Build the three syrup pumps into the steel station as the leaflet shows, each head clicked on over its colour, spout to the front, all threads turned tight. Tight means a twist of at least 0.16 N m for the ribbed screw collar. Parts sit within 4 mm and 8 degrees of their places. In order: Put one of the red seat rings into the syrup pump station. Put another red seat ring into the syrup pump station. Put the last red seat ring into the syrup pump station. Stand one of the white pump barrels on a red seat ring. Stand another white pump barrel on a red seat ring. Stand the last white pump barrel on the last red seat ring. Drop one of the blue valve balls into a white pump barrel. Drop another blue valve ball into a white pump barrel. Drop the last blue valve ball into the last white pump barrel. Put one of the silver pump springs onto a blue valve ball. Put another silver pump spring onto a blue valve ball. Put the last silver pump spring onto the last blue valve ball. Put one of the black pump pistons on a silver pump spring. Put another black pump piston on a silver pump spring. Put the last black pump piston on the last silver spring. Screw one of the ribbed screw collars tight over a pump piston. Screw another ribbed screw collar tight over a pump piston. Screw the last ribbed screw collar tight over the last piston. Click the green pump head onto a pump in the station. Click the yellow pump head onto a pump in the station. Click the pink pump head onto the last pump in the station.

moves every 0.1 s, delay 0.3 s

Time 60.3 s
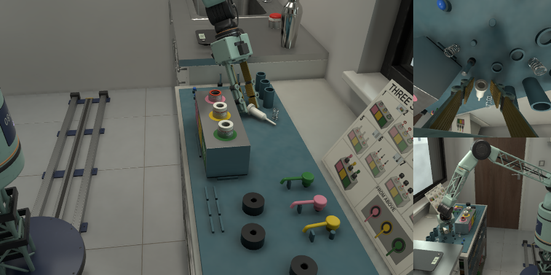C535 R536667537529585456570513571052e454496546

R500500500500500500460
R500500500500500500490
R500500500500500500490
R500500500500500500490
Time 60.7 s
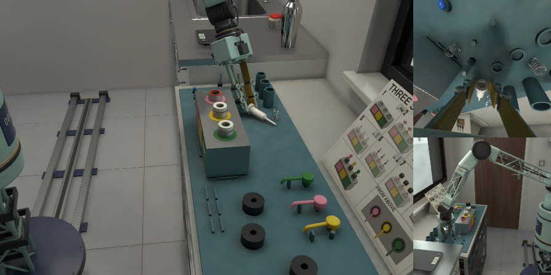C535 R536667537529585456570513571039e454496546

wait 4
R500485500503500502500
R499471500506500505500
R496463498510500510500
R497465496512500514500
R496465495514501515500
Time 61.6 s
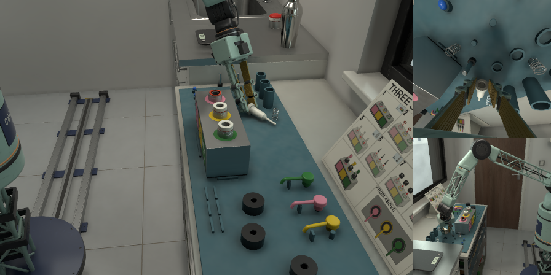C535 R536663538529586458569512571039e452490543

R495465494515501516500
R494467493516501516500
R492467492517501517500
R489463490519500519500
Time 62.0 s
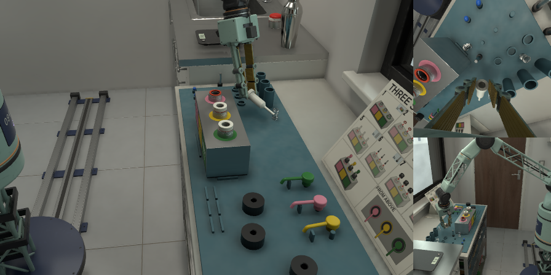C535 R534648536513595473567512573039e451477528

R486459487522500521500
R482458483524501524500
R480458480525501525500
R478460477525500525500
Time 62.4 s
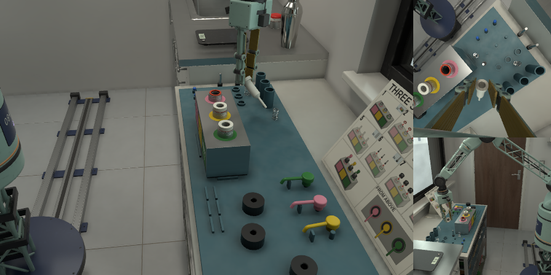C535 R530632533490599495565510576039e452471510

R475462475525500525500
R473467473523500524500
R472472471521500522500
R476485475516500518500
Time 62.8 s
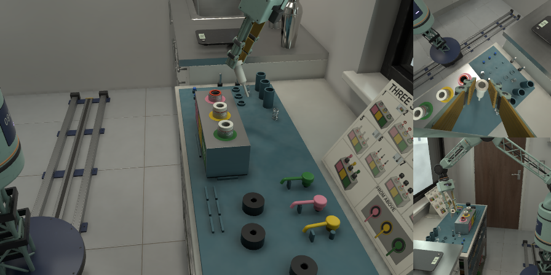C535 R521614524461588527562504578039e458474489

R483498482511500513500
R491505491506499508500
R497506497
hold
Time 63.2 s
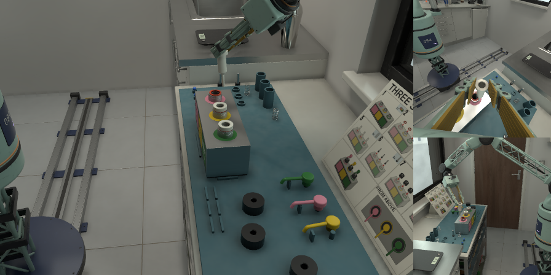C535 R510604513442566547563499578039e463482474

hold
hold
hold
hold
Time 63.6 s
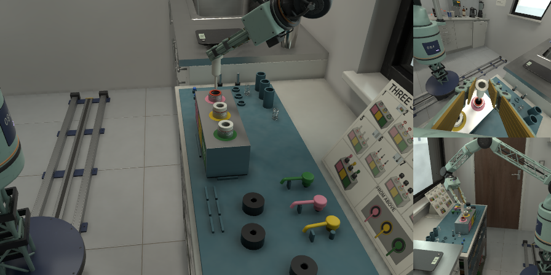C535 R509606511438561549562500578039e465485473

R499516500
R499531500499500500500
R500536500
R500532500
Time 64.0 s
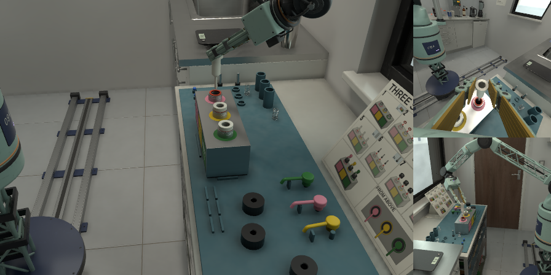C535 R509607511439562549562500578039e465486473

R500530500
R500530500
R500529500
R500526500
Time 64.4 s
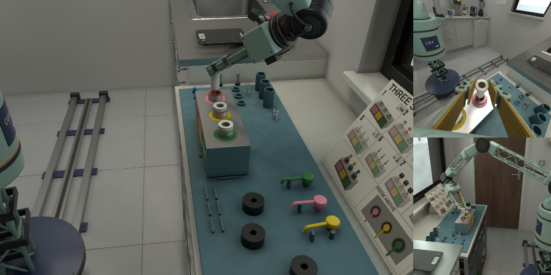C535 R508622511438561549562500579039e470496473

R500520500
R500512500
R500505500
R500501500
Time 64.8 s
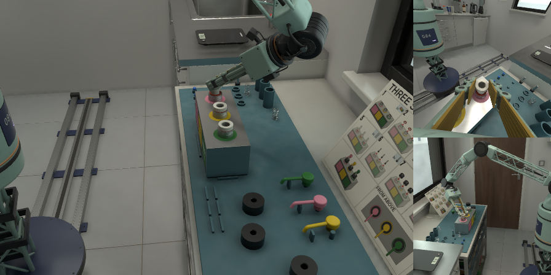C535 R508634511438561549562501579039e473503473

hold
hold
R500501500500500500512
hold
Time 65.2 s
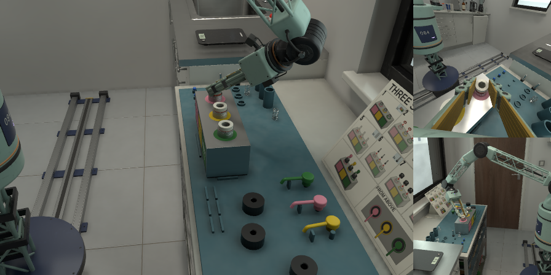C535 R508636511439562549562500578039e473503473

hold
hold
hold
hold
hold
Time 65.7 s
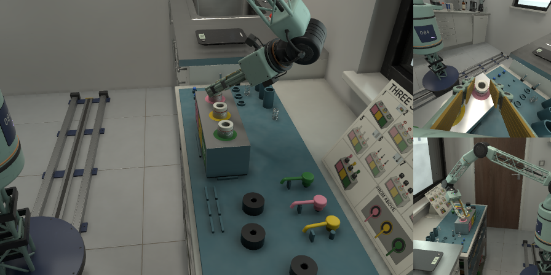C535 R508636511439562549562500578051e473503473

hold
R497489507497502499475
R494481517494506498500
R489485534489512495500
R486500547484517493500
R483507552480520492500
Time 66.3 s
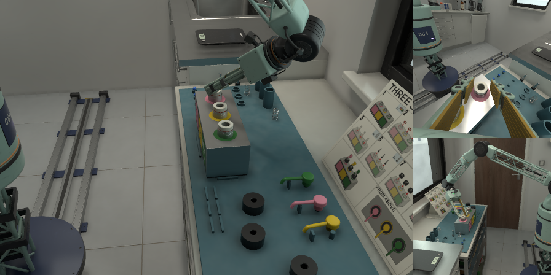C535 R507632515441565549565503576049e471496475

R484509552479522490500
R485511549478523489500
R485512547479522490500
R486513543481520491500
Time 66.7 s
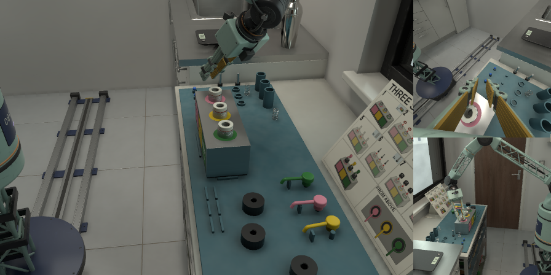C535 R500634537462582543585512551026e457474492

R488513538483517492500
R489512534484515493500
R490513530486513494500
R491514528488512494500
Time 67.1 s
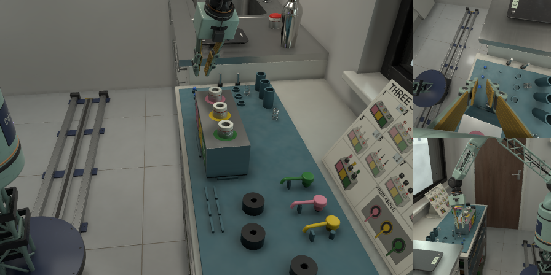C535 R494640555483595527597512519026e444462514

R492514526489511494500
R492517525490510495500
R494522521490510495500
R496523515492508496500
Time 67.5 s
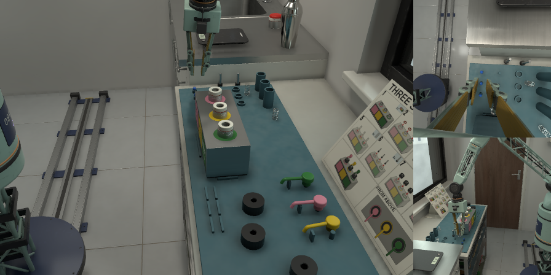C535 R490646567495599511600506499026e438462532

R498515508496504498500
R499507501
R500503498
hold
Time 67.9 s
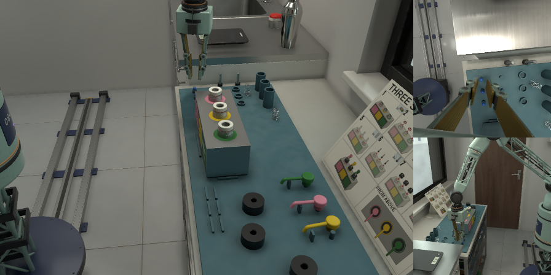C535 R488655575500600500599500487026e436468544

hold
hold
hold
R500511500
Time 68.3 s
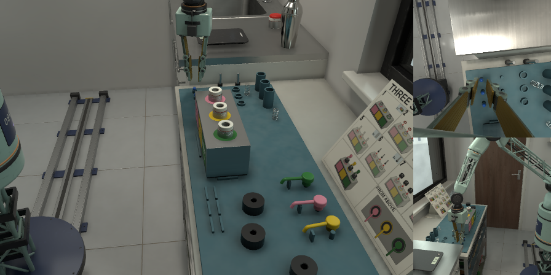C535 R488655574500600500599500487026e437469544

R500521500
R500524500
R499518500
R500513500500500499500
R500509500
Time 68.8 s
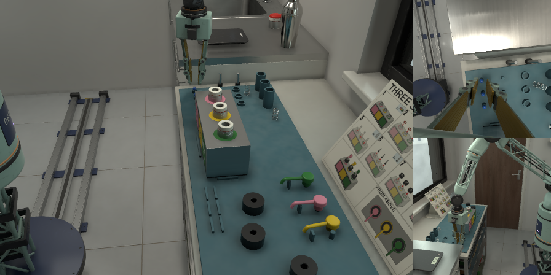C535 R488661574499600500599501487026e440474546

R500505500
R500501500
hold
R500499499500500500474
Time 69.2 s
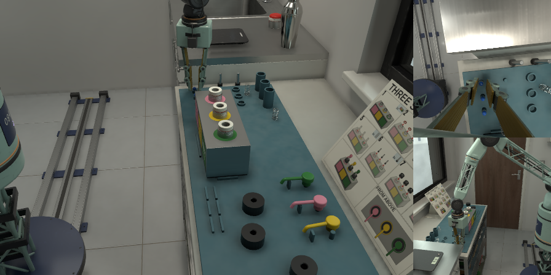C535 R488666574500600500599500487026e441477547

R500500500
hold
hold
hold
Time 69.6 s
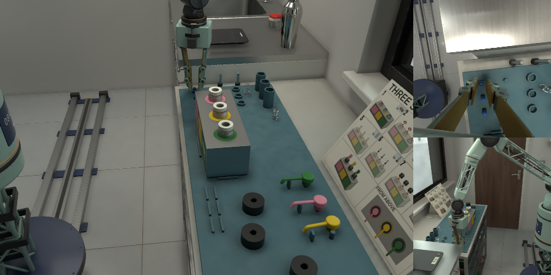C535 R488666574500600500599500487026e441477547

hold
hold
hold
R501487495500503500500
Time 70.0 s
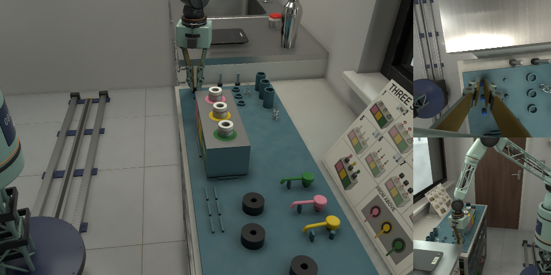C535 R488666574500600500599500487012e441477547

R503474489500507500500
R506466478500513500500
R510467469500519501500
R511468462500522501500
R512468460499523501500
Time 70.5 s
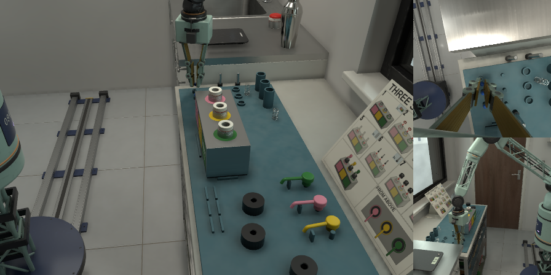C535 R489657569501600500597499476012e438469541

R513470460499524501500
R513472459499525501500
R513473458499526501500
R513474457498526501500
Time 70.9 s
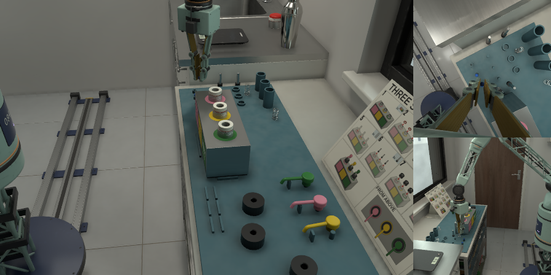C535 R495643552501600501583500444012e436458527

R513476457498525500500
R513477457498523500500
R513480455499522500500
R514484456499521501500
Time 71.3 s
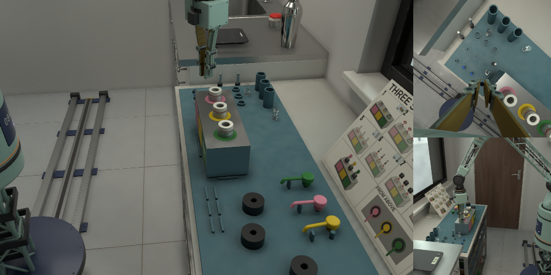C535 R500632534500600501555501417012e434451512

R511496466499516501500
R507507479498510500500
R504511490
R501508498498501499500
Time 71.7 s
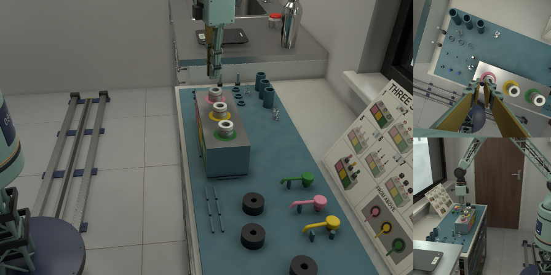C535 R505625516499600502528502404012e434448500

hold
hold
hold
hold
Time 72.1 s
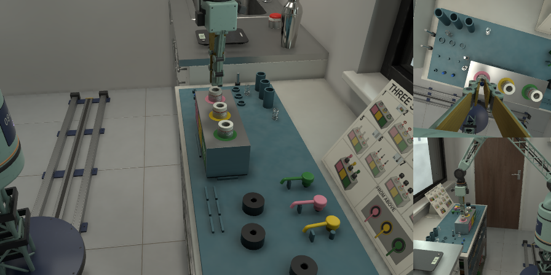C535 R506629513500600500524500403012e436450500

hold
R499507500
R499514499
R500514499
R500508500
